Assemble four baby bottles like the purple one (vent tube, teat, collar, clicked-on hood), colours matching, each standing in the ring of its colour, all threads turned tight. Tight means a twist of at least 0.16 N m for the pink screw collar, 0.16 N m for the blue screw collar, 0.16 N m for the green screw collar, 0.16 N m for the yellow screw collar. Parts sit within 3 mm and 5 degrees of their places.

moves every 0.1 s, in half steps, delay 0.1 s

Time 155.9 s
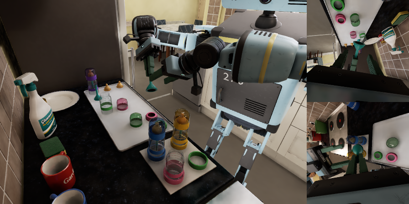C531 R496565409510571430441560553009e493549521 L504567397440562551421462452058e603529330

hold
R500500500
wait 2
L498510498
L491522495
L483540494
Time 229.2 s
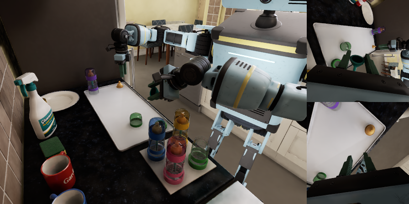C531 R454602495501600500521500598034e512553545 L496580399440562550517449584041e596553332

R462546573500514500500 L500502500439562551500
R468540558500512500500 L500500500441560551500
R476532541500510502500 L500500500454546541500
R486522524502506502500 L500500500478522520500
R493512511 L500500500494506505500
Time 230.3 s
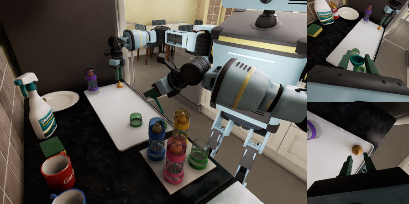C531 R446613509500600500531499595034e514554546 L496580399440562550565501576041e596554332

R500516496 L513480489505500506500
R500524496 L523464475509500511500e537500468
R500524496 L534450462514500517500e554506456
R500518498 L545438453518500522500e567516449
R500512500500502500475 L553438448521502524500
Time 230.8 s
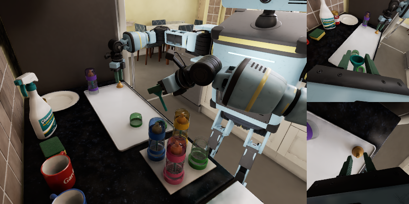C531 R446618509501600501531499595034e513554545 L504569392433548556565501576041e607556323

R500506500 L560452441521502524500
L564472437520500522500
L569488432520500522500
L571492432518502522500
L569492432518502520500
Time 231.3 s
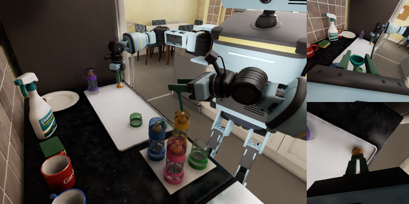C531 R446619509500600501532499595011e513554545 L520562376426524563565501576041e632571313

L566492437518502520500
L555494446516500518500
L543496455512500515500
R500500500 L529498471507500509500
L516500484505502506500
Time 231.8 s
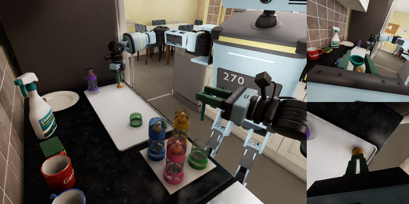C531 R446619509500600500532499595011e513554545 L536560361424502565565501576041e649586315

L507498493
hold
hold
hold
R502488500500498500500 L498514500
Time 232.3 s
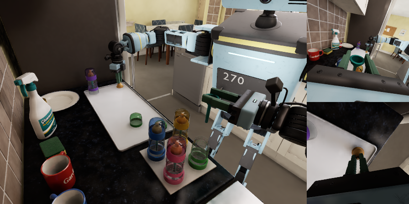C531 R446619509501600501532499595011e513554545 L537560360425501566566501575041e650587315

R504476496 L498530500
R512466481500494500500 L500554500500498500500
R522460463500486500500 L500572500e516532516
R536462440500478500500 L500586500
R546468423500472500500 L498590500500500498500
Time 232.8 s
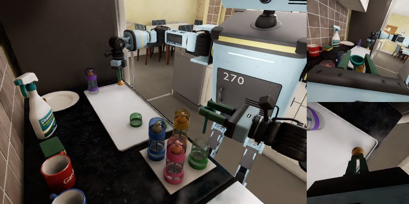C531 R451610501500600500522500598011e513553546 L537575361424501565565501576041e653595319

R551472414500470500500 L498586500
R553472414500470500500 L500578500
R553472414500468498500 L500566502
R553472414500468498500 L500550500
R553474414500470498500 L500534498
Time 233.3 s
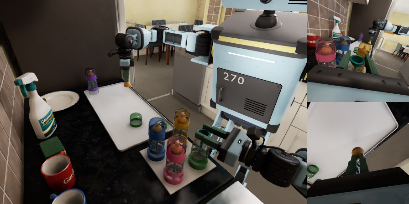C531 R466601475500600501490499599011e508552541 L537595361425501566566501575041e655605326

R553474414500470498500 L500522500
R553472414498470500500 L500512500
R551470416498470500500 L500506500
R551470416500470500500e456488442 L500504500
R551472416500468500500e457480436 L500502500500500500534
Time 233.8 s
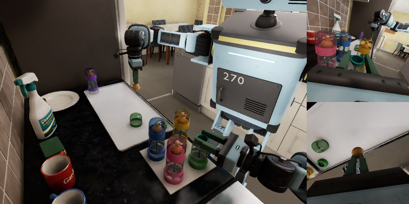C531 R481593451499600501462499592011e497550528 L537598361425501566566501575041e655606328

R551472414500468498500
R553472414500470498500
R553472412500470500500 L500500500
R553472412500468500500 L500502500
R551472414500468498500e476470404 L500510500498500496500
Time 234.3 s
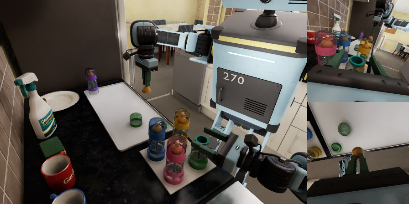C531 R494586429499600501438499579011e486545504 L537598361425501566566501575075e655607328

R551470414498470498500 L500518500493500493500
R551470414498470500500 L500534500489500487500
R553472414500468500500 L500548500484500482500
R553472412500468500500 L500550498484500480500
R553472412500468500500 L502544498486500483500
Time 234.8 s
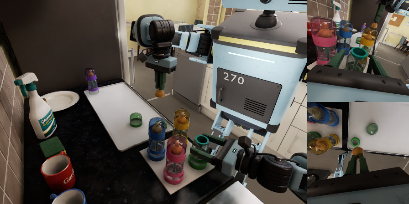C531 R510577403499600501416499554011e483538476 L537609361426520564566500575075e655602324

R553476412498470500500e518476402 L502534498489500487500
R553480412498470500500e524478405 L500520500493500491500
R553488412500468498500e528486406 L500508500
R555498412500468498500e536494402
R555502410498468500500e540496407
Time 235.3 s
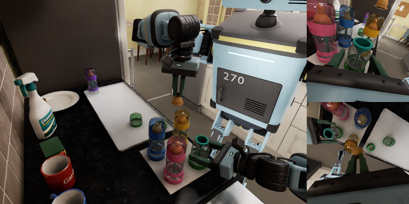C531 R523574381500600501405499530011e491534449 L537614361428527563566500575075e654600323

R553504412498468500500
R548522420500470500500 L500500500
R543538431500474500500
R532546446498480500500
R522546461498486500500
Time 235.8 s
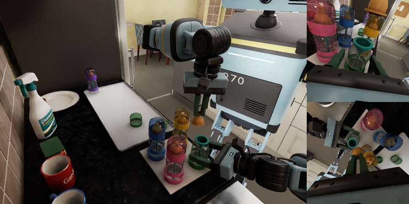C531 R536582359499600501400499503011e502537429 L537613360427527563566500575075e654600323

R512534479
R505522489498498500500
R504510496
R502504498500498500500
R500502500
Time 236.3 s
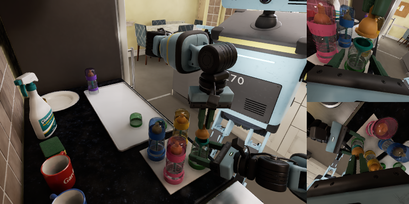C531 R538586357499600501400499500011e504540426 L537613361427527563566500575075e654600323

hold
hold
hold
R502502500
R502506500
R502508500
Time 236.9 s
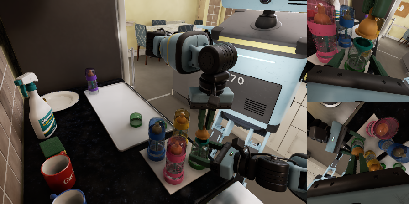C531 R538587357499600501400499500011e504540426 L537613361427527563566500575075e654600323

R502510500
R500514500
R500518500
R500514500
R500506498
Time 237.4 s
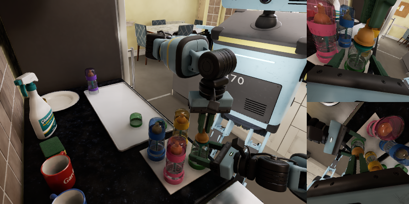C531 R538591357499600501400499500011e504542425 L537613361427527563566500575075e654600323

R500502498
hold
hold
hold
R500500500500500500515
hold
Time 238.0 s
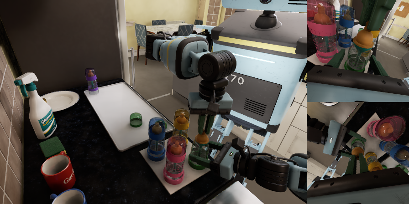C531 R538591357499600501400499500012e504542425 L537613361427527563566500575075e654600323

hold
hold
R500492502500500500540
R498482502500500500540
R493470509498502500531 L500500500498500500495
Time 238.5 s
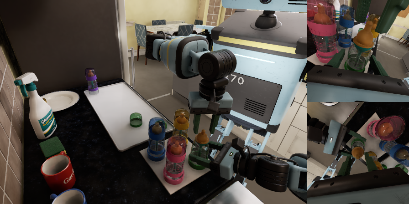C531 R538589357499600501400499500061e504542426 L537613361427527563566500575075e654600323

R486460522
R475462545500504500500 L500500502
R459474569502506500500
R447486584500508500500e448490582 L500500500500500500480
R443496591500508500500e450496592
